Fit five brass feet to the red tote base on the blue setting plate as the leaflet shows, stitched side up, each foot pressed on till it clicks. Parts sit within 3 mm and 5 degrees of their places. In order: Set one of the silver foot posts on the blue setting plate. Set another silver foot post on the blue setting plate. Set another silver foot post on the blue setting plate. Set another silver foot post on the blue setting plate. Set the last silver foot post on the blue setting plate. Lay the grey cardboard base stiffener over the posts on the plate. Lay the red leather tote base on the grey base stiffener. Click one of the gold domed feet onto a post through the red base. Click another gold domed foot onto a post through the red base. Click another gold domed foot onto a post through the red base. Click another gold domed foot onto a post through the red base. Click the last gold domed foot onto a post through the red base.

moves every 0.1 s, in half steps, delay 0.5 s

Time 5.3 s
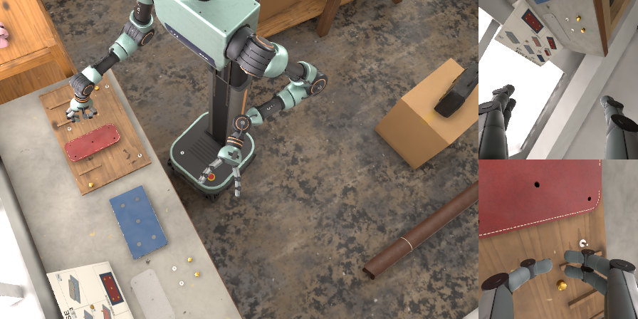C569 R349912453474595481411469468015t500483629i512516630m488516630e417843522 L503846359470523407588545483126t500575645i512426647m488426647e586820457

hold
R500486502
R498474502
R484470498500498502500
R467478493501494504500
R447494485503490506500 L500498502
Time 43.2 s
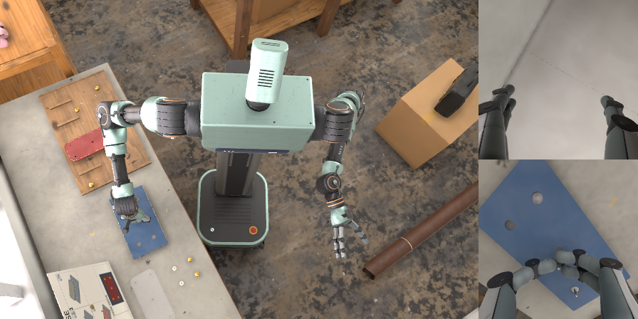C569 R421912342500600500402500518002t500488630i512505630m488511631e411817411 L619846305536523410578545543126t500575645i512426647m488426647e620819433

R502534500
R500528500
R500522500
R500514500
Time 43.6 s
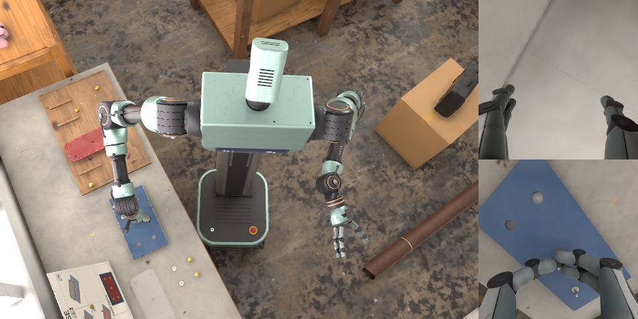C569 R420914342500600500402500518002t500488630i512505630m488511631e412817411 L619846305536523410578545543126t500575645i512426647m488426647e620819433

R502506500
hold
hold
R500500500502500500500t500502498i500501500m500497498
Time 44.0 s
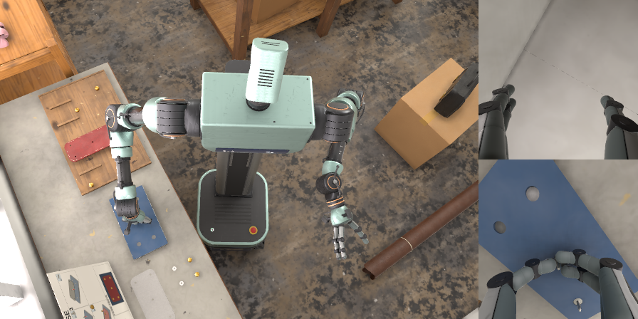C569 R420919342500600500402500518002t500488630i512505630m488511631e417823411 L619846305536523410578545543126t500575645i512426647m488426647e620820433

Rt500498499i500506501m500501499
Rt500494500i500511501m500505499
R500500502t500492501i500513501m500507500
Rt500494500i500511501m500507500
Rm500504500
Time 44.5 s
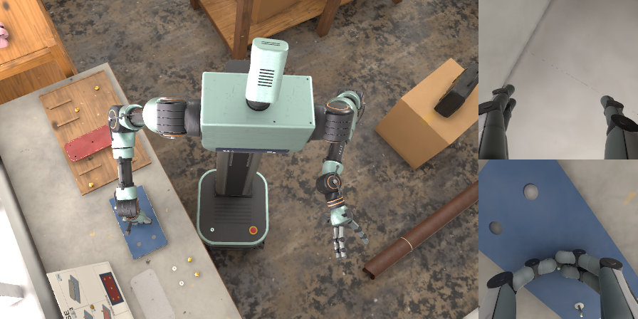C569 R420920342500600500402500518002t500488630i512505630m488511631e418823411 L619846306536523410578545543126t500575645i512426647m488426647e620820433

Rt500497500i500502500m500501500
Rt500499500
hold
Rt500501500
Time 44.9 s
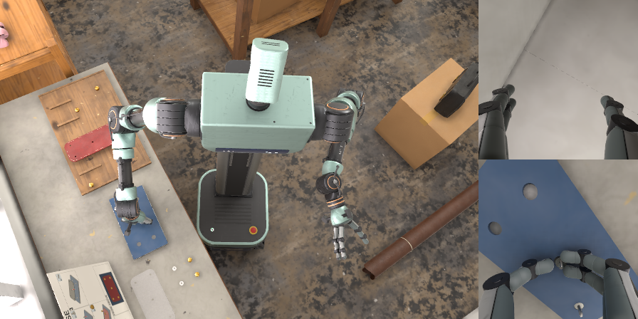C569 R420920342500600501402500518015t500483629i512515630m488516630e418824411 L619846305536523410578545543126t500575645i512426647m488426647e620820433

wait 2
R500484500
R502466498498500500500
R505444493495500505500
R516428486489500510500
R537430463484500512500
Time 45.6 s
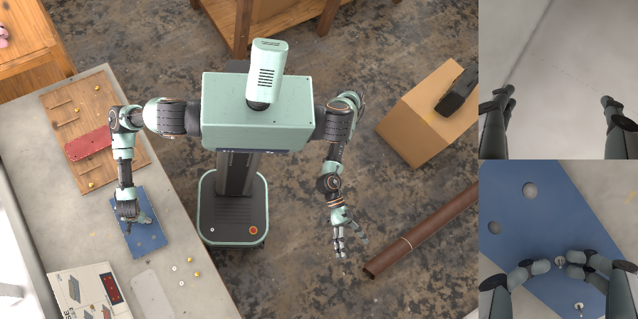C569 R420920342500600501402500518020t500481629i512518630m488518630e418824411 L619846305536523410578545543126t500575645i512426647m488426647e620820433

R556444440480500513500
R570464424475500511500
R575480417475500508500
R577492413480498501500
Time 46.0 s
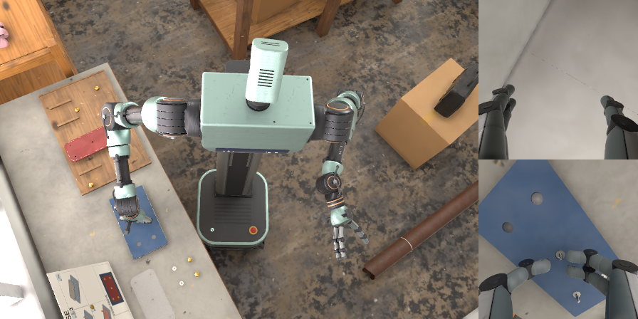C569 R422908339495600495402496518020t500481629i512518630m488518630e412817412 L619846305536523410578545543126t500575645i512426647m488426647e620820433

R573498413487498496500
R575500413491498493500
R573502413493500491500
R573504413495498491500
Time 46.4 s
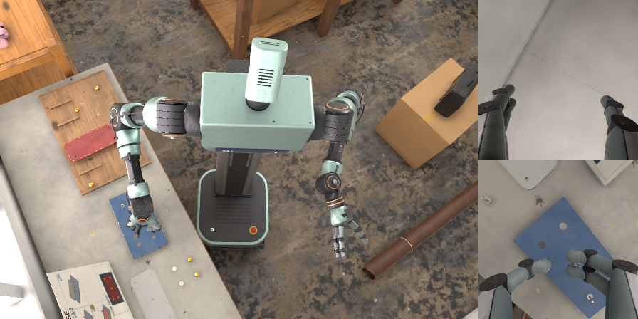C569 R434902326489598481402493519020t500481629i512518630m488518630e426828413 L619846306536523410578545543126t500575645i512426647m488426647e620820433

R571508415495498493500
R570516420495498493500
R563526429495500495500
R545530447497500496500
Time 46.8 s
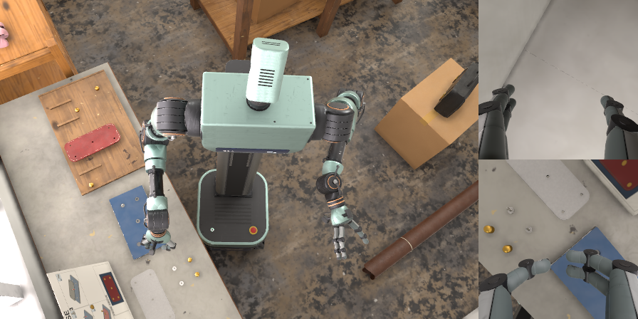C569 R449902307494596473402498519020t500481629i512518630m488518630e448842402 L619846305536523410578545543126t500575645i512426647m488426647e620820433

R528528468497500496500
R512516486
hold
hold
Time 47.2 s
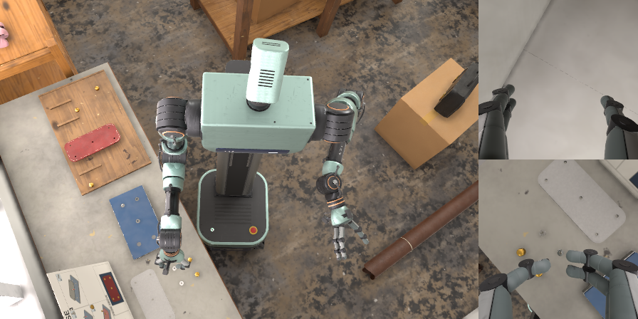C569 R464906291498596471402504518020t500481629i512518630m488518630e464846387 L619846305536523410578545543126t500575645i512426647m488426647e620820433

R498498502
hold
hold
R501514492510500501500
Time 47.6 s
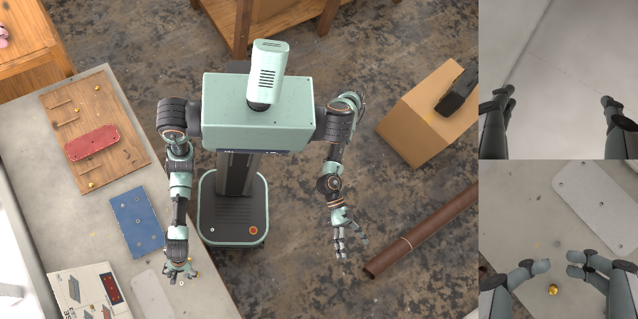C569 R468909286500595470402505517020t500481629i512518630m488518630e468846383 L619846305536523410578545543126t500575645i512426647m488426647e620820433

R501528482522500501500t500502499i500498499m500498499
R502536473532500500500t500501500i500499500m500499500
R502540471534500499500t500502499i500498499m500498499
R501542476530500500500t500503499i500498499m500497499
R502542484524500501500t500501501i500499501m500499501
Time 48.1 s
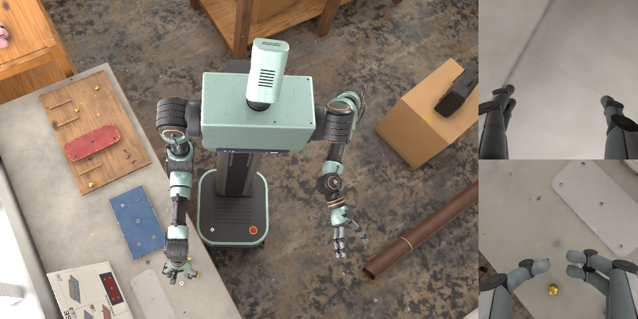C569 R468910286500595470402505517020t500481629i512518630m488518630e468846381 L619846305536523410578545543126t500575645i512426647m488426647e620820433

R501532496514500500500t500500501i500500501m500500501
R500520502t500498501i500501501
R499510504t500499500i500499500
hold
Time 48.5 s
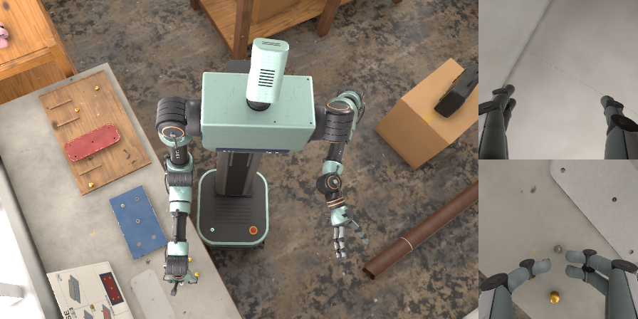C569 R468919280500600494402501518016t500483628i512517629m488516630e468843361 L619846305536523410578545543126t500575645i512426647m488426647e620819433

hold
Rt500500501
Rt500504501i500496501m500496501
Rt500505501
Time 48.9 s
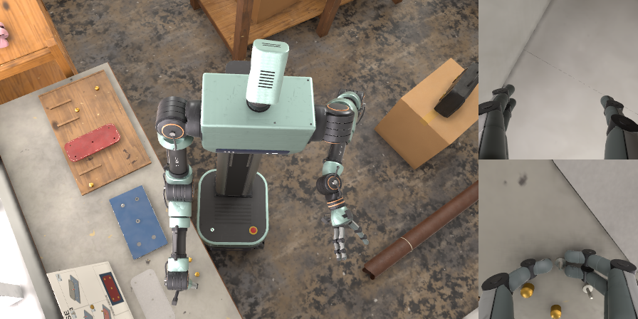C569 R468924280500600501402500518016t500483629i512516630m488516630e468840355 L619846305536523410578545543126t500575645i512426647m488426647e620819433

R499502504i500495500m500495500
R499502506t500504500i500495500m500495500
Rt500503500i500495500m500495500
Rt500498500i500495500m500500499
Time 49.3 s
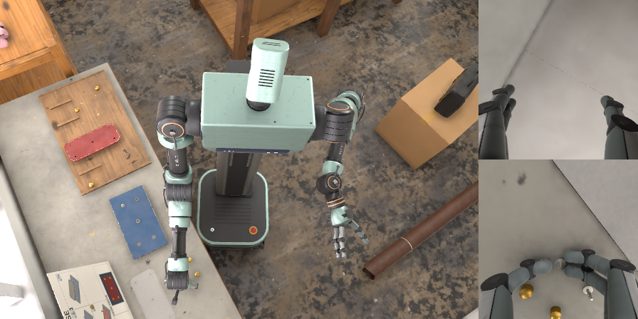C569 R468924280500600500402500518014t500484629i512515630m488515630e468840355 L619846305536523410578545543126t500575645i512426647m488426647e620820433

Ri500495500
Rt500501499i500500499m500498499
Rt500504498i500500499m500497499
Rm500496499
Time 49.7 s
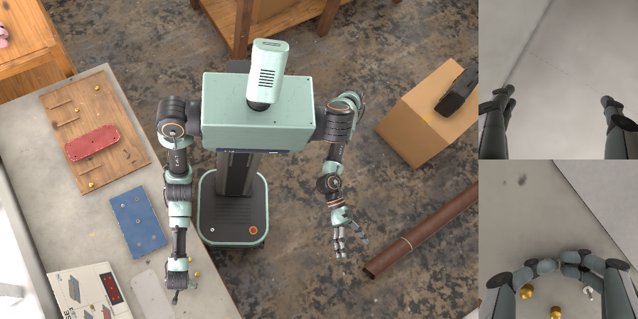C569 R468924280500600500402500518005t500488630i512509631m488511631e468840355 L619846305536523410578545543126t500575645i512426647m488426647e620820433

Rt500503499m500497499
hold
hold
R501486504
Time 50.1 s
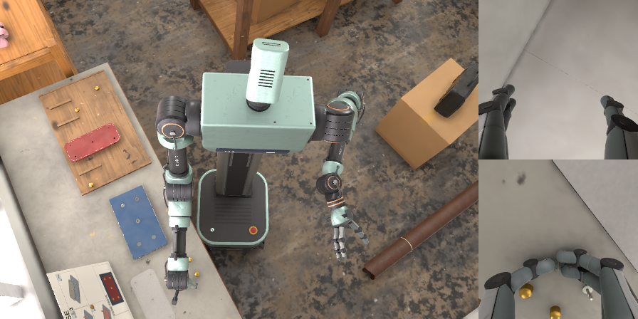C569 R468924280500600500402500518005t500487629i512506630m488511630e468840355 L619846305536523410578545543126t500575645i512426647m488426647e620820433

R499468504498500500500
R497444505490502499500
R492428515484506500500t500503498i500499499m500495498
R479422537478508499500
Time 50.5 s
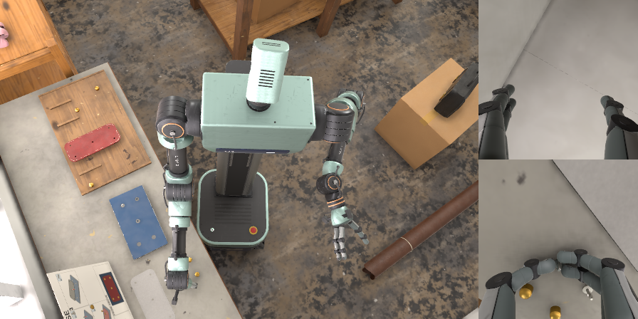C569 R468924280500600500402500518004t500488629i512507630m488511630e468840355 L619846305536523410578545543126t500575645i512426647m488426647e620820433

R466426557474508500500
R450444578472510502500
R441466587474510504500
R438484593490510503500
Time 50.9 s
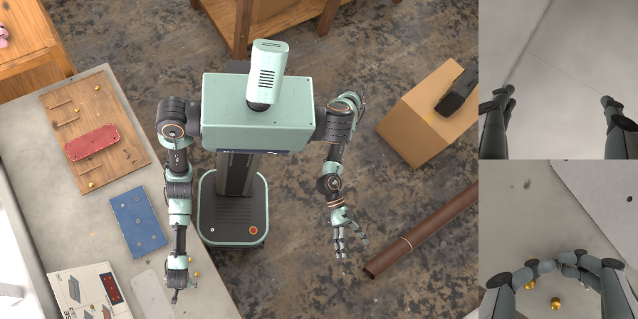C569 R468916280500600496402501519004t500488629i512507629m488511631e468843363 L619846305536523410578545543126t500575645i512426647m488426647e620819433

R440494593506510501500
R438506591520510499500
R439514585526510498500
R441526581528510496500
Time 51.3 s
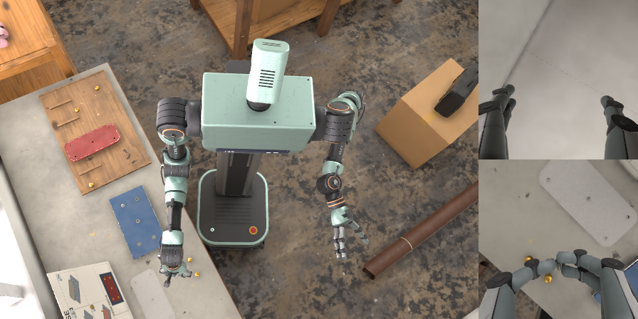C569 R460903292498598478403504525003t500488629i512506629m488511631e459845388 L619846305536523410578545543126t500575645i512426647m488426647e620819433

R449536572523510493500
R461540556517508494500
R477536536512504496500
R490522516506502497500
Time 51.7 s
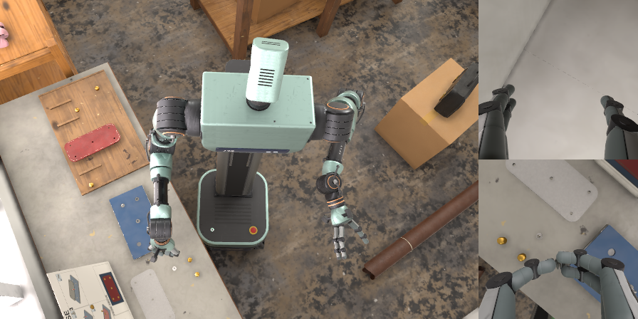C569 R448903312496599484405501532003t500488629i512506629m488511631e442840401 L619846306536523410578545543126t500575645i512426647m488426647e620819433

R499508504
hold
hold
hold
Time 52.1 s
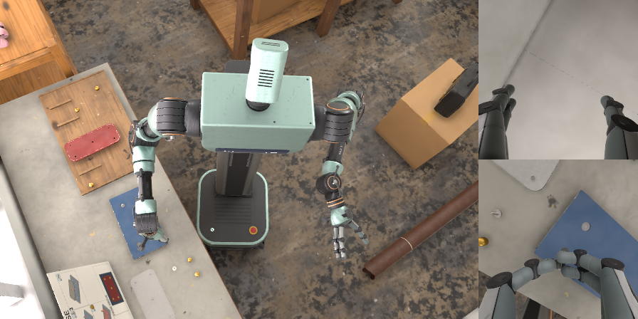C569 R438911325499600499407500538003t500488629i512506629m488511631e433836403 L619846306536523410578545543126t500575645i512426647m488426647e620819433

R500512498
R499528496
R501534494
R501530496
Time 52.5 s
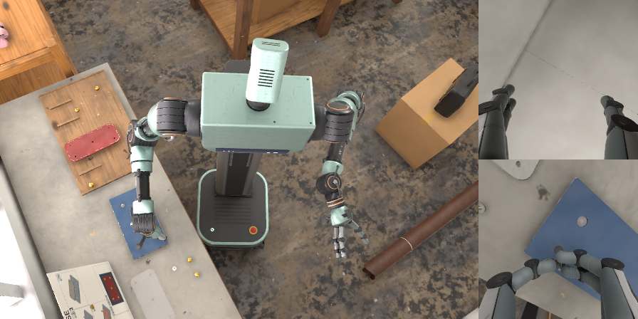C569 R438912326500600500408500538003t500488629i512506629m488511631e433836403 L619846305536523410578545543126t500575645i512426647m488426647e620819433

R500522498500500502500
R500514500
hold
hold
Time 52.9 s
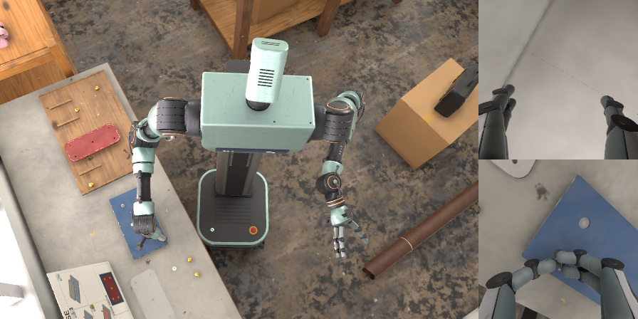C569 R438918325500600500408500538003t500488629i512506629m488511631e435837402 L619846305536523410578545543126t500575645i512426647m488426647e620820433

hold
Rt500502499m500498499
Rt500501500m500499500
Rt500498500i500502500m500502500
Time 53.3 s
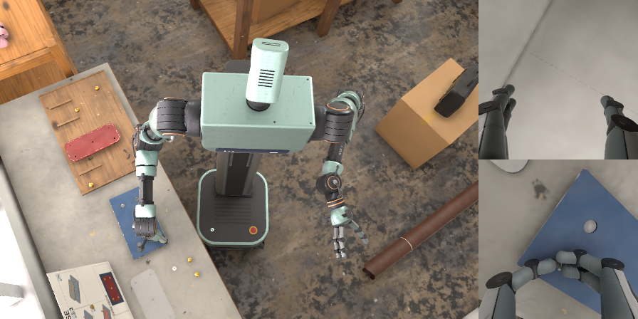C569 R438920325500600500408499538003t500488629i512506629m488511631e438838401 L619846305536523410578545543126t500575645i512426647m488426647e620819433

Rt500497500i500503500m500503500
Rt500495500i500505500m500505500
Rt500494500i500509501m500506500
Ri500509501m500505500
Ri500507501
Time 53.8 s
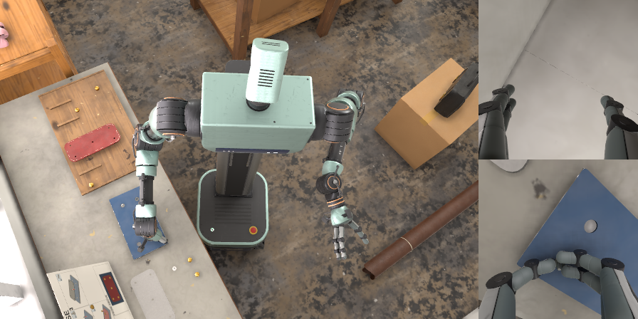C569 R438920325499600500408499538005t500487629i512506629m488512631e438838401 L619846305536523410578545543126t500575645i512426647m488426647e620820433

Ri500504501
hold
hold
hold
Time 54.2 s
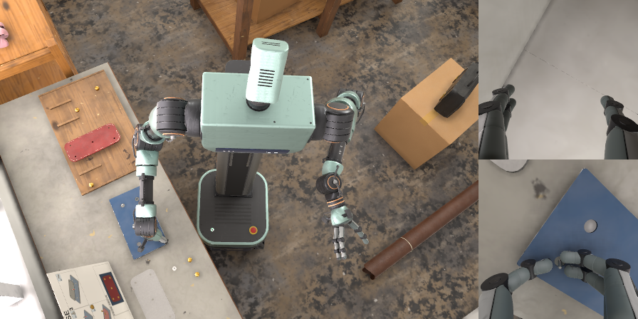C569 R438920325499600500408499538018t500481629i512515629m488518631e438838401 L619846305536523410578545543126t500575645i512426647m488426647e620820433

R500486500
R500468500
R502446498494500503500m500499500
R509432493488500504500
R529428476479500507500
R548438453473500508500
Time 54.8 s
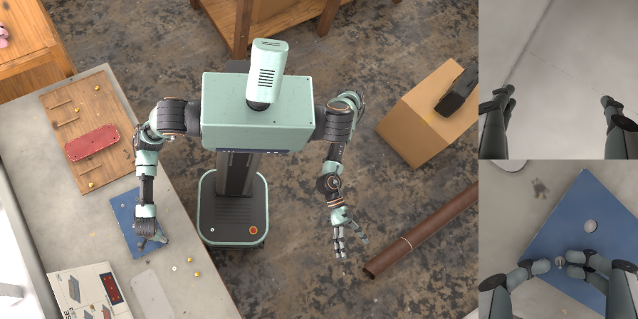C569 R438920325499600500408499538020t500481629i512518630m488518631e437838401 L619846305536523410578545543126t500575645i512426647m488426647e620820433

R564462435473500506500
R572488425474498502500
R569514428481498497500
R562530435487498496500
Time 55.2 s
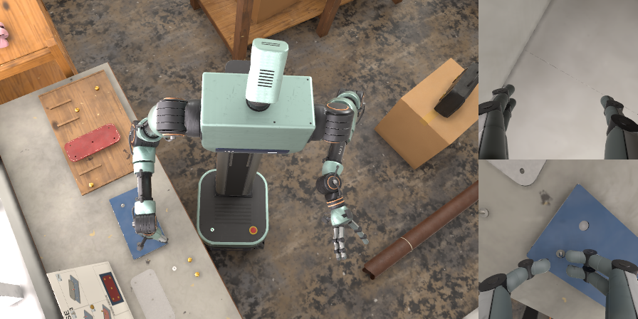C569 R439909323497600495408500538020t500481629i512518630m488518631e434836405 L619846305536523410578545543126t500575645i512426647m488426647e620820433

R542534452494500497500
R528530470497500496500
R511516488
R502506498
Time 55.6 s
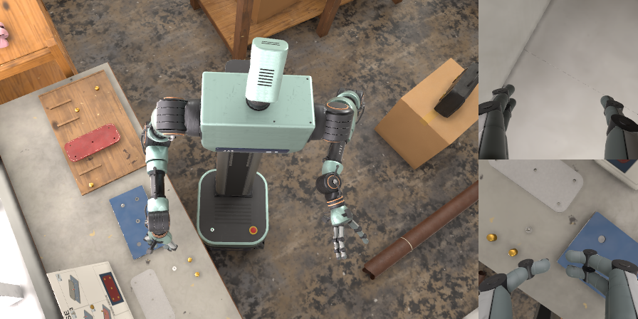C569 R452903310495597476407504538020t500481629i512518630m488518631e452843402 L619846306536523410578545543126t500575645i512426647m488426647e620820433

R498500502498500500500
hold
R500498502
R500500498502500500500
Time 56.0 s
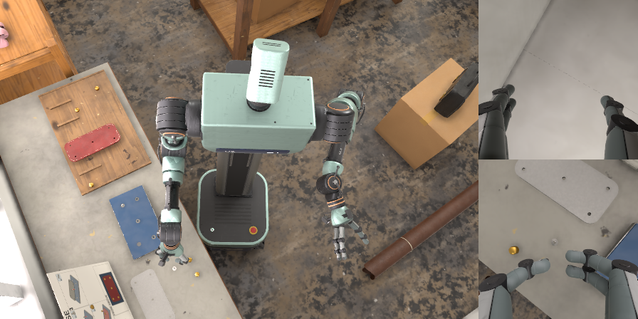C569 R460909300497596473407508537020t500481629i512518630m488518631e461845396 L619846305536523410578545543126t500575645i512426647m488426647e620820433

R499512490510500499500t500502499i500499499m500498499
R500526482520500497500t500502500i500498500m500498500
R498538474530500498500i500499500
R500542470534500497500t500503499i500498500m500498499
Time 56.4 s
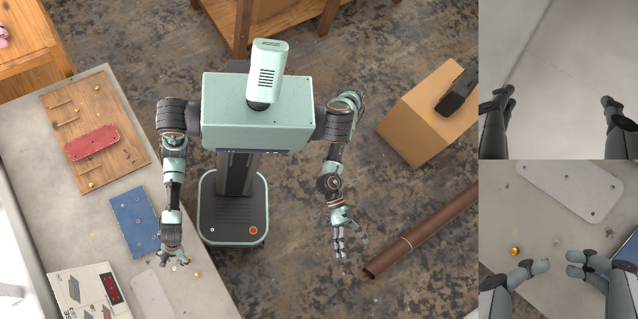C569 R460910301497596472407508537020t500481629i512518630m488518631e461845396 L619846305536523410578545543126t500575645i512426647m488426647e620820433

R500542474528500498500t500499500i500501500m500500501
R500542484522500497500t500501500i500499500m500499500
R499534496512500498500t500500501i500500501m500501501
R500520500
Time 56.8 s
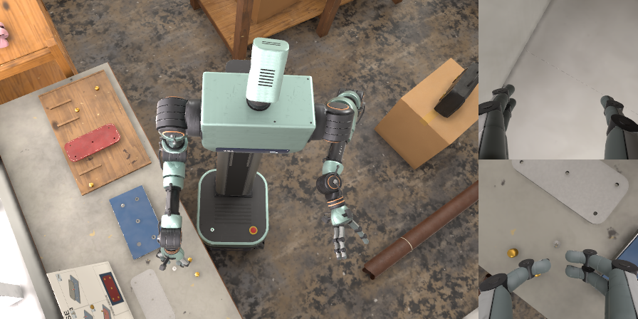C569 R460913298498598481408506538017t500482629i512517630m488516630e461846385 L619846306536523410578545543126t500575645i512426647m488426647e620819433

R501508504
hold
hold
hold
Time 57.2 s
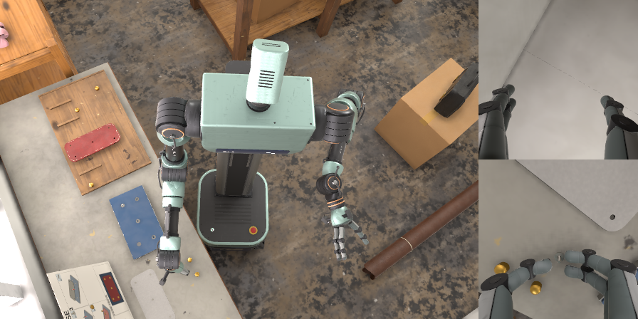C569 R460922294500600500408500538016t500483629i512516630m488515631e462845371 L619846305536523410578545543126t500575645i512426647m488426647e620819433

Rt500505500i500495500m500495500
R500502502
Ri500495500m500495500
Rt500503500i500495500m500495500
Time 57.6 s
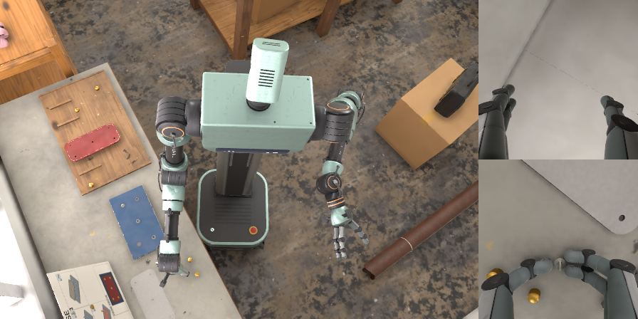C569 R460924294500600500408500538015t500483629i512516631m488516631e462844370 L619846305536523410578545543126t500575645i512426647m488426647e620819433

Rt500503500i500495500m500495500
Rt500498500i500495500m500495500
R500502502i500495500m500494500
Rt500500499i500497499m500497499
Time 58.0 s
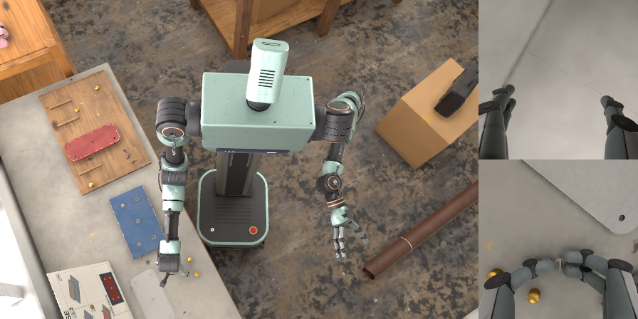C569 R460924294500600500408500538008t500487629i512512630m488512630e462844370 L619846305536523410578545543126t500575645i512426647m488426647e620820433

Rt500504499i500499499
Rt500505498i500499498m500499498
Rm500498498
hold
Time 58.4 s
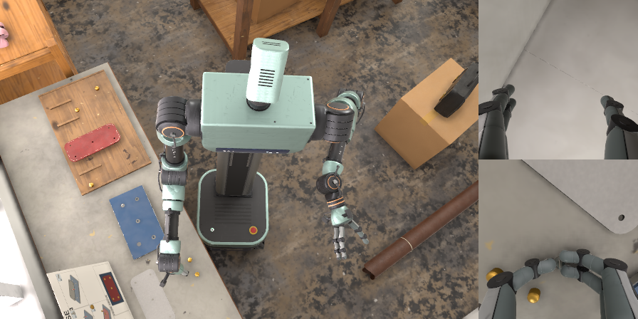C569 R460924294500600500408500538005t500487630i512509631m488509631e462844371 L619846305536523410578545543126t500575645i512426647m488426647e620820433

hold
hold
hold
hold
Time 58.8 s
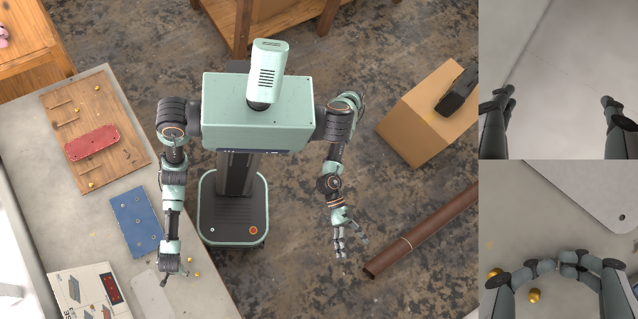C569 R460924294500600500408500538005t500487629i512509630m488509631e462845371 L619846305536523410578545543126t500575645i512426647m488426647e620820433

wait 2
R498486502
R498468502498500500500
R495442505490500501500
R488426512482500502500
R467418527474500504500
R445422542471500506500
R423444555475500510500
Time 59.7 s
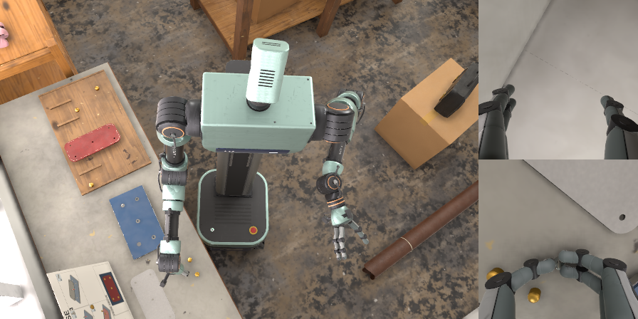C569 R460922294500600500408500538005t500487629i512509631m488509631e462845372 L619846305536523410578545543126t500575645i512426647m488426647e620820433

R412470561485500510500
R406492562505500503500
R407508559522500497500
R412526553529500494500
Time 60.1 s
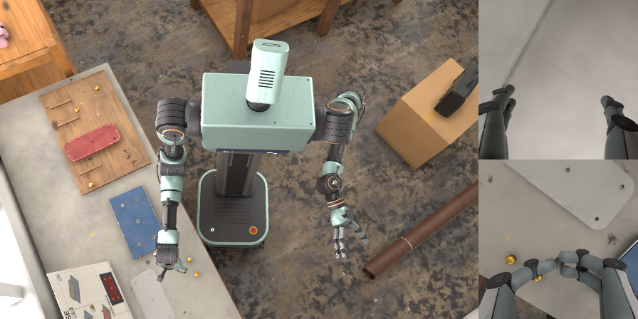C569 R454906298497599484408503538005t500487629i512509631m488509631e455845387 L620846305536523410578545543126t500575645i512426647m488426647e620820433

R421540545529502492500
R446540532521502491500
R469534521511500494500
R488520512506498497500
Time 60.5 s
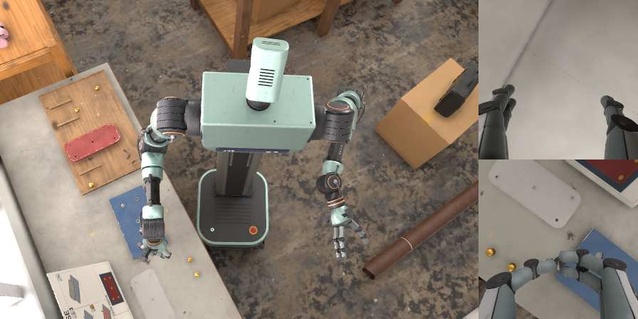C569 R436903311494599484407501538005t500487629i512509631m488509631e433837398 L619846306536523410578545543126t500575645i512426647m488426647e620819433

hold
R502498502500500500500
hold
hold
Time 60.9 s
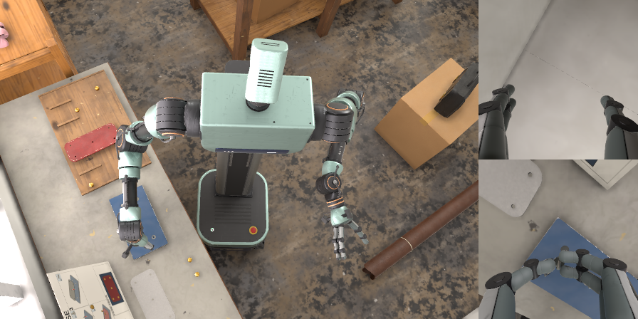C569 R424910318499600499408500539005t500487629i512509631m488509631e424832395 L619846305536523410578545543126t500575645i512426647m488426647e620819433

hold
R500514498
R497528496
R499534496
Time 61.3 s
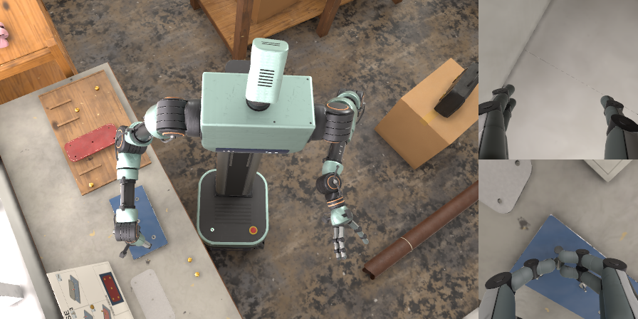C569 R424912319500600500408500538005t500487629i512509631m488509631e424832395 L619846305536523410578545543126t500575645i512426647m488426647e620819433

R500530498
R500524500498500500500
R498514500
R500506502
hold
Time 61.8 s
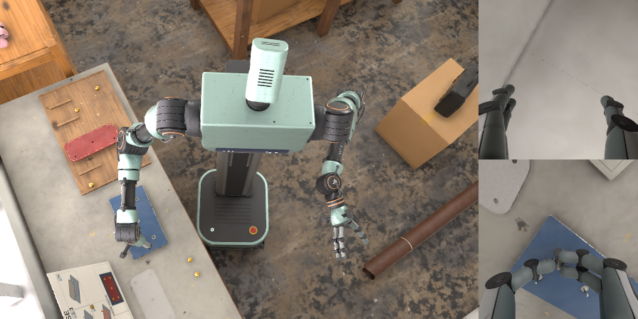C569 R423917318500600500408500538005t500487629i512509631m488509631e427834393 L619846305536523410578545543126t500575645i512426647m488426647e620820433

hold
hold
hold
hold
